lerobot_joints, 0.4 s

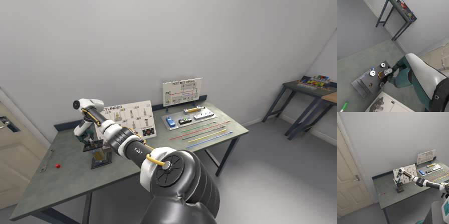R joints 57 28 50 51 -97 -68, 591 -395 1039, 0 0 -100, 54 84 0, 2, tips 15 35 124, 16 58 126, 6 45 63, -10 42 56, -22 42 51. Torso joints 444. Base. Head -74 35. Camera 17 -90 1564, 22 -79 -57, -96 -27 0
{"j1.pos": 56.7, "j2.pos": 27.5, "j3.pos": 50.0, "j4.pos": 51.3, "j5.pos": -96.9, "j6.pos": -67.6, "grip.pos": 2, "thumb_x.pos": 15.0, "thumb_y.pos": 34.7, "thumb_z.pos": 124.3, "index_x.pos": 16.3, "index_y.pos": 57.7, "index_z.pos": 125.9, "middle_x.pos": 6.5, "middle_y.pos": 45.2, "middle_z.pos": 63.1, "ring_x.pos": -9.9, "ring_y.pos": 42.0, "ring_z.pos": 56.3, "little_x.pos": -21.9, "little_y.pos": 41.5, "little_z.pos": 51.2, "t1.pos": 444.1, "forward.pos": 0.0, "left.pos": 0.0, "turn_left.pos": 0.0, "pan.pos": -74.5, "tilt.pos": 34.8}

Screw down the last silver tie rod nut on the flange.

{"j1.pos": 56.6, "j2.pos": 27.6, "j3.pos": 50.2, "j4.pos": 51.4, "j5.pos": -97.0, "j6.pos": -67.4, "grip.pos": 9, "thumb_x.pos": 13.4, "thumb_y.pos": 30.0, "thumb_z.pos": 124.3, "index_x.pos": 18.4, "index_y.pos": 62.6, "index_z.pos": 126.1, "middle_x.pos": 6.5, "middle_y.pos": 45.2, "middle_z.pos": 65.7, "ring_x.pos": -9.9, "ring_y.pos": 41.5, "ring_z.pos": 57.9, "little_x.pos": -21.9, "little_y.pos": 41.0, "little_z.pos": 52.7, "t1.pos": 444.1, "forward.pos": -0.2, "left.pos": -0.2, "turn_left.pos": 0.0, "pan.pos": -74.4, "tilt.pos": 34.9}
